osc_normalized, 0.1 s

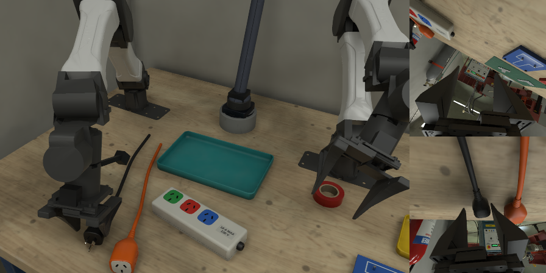R 491 -67 27, 36 9 -93, -32 95 -3, 54. L 291 316 111, 76 -18 -62, -3 95 -31, 75. Camera 803 344 566, -72 -40 -57, -49 87 0

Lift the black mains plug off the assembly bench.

[0.002, 0.001, -0.007, 0.000, 0.000, 0.000, -0.43, 0.000, 0.000, 0.000, 0.000, 0.000, 0.000, -1.00]
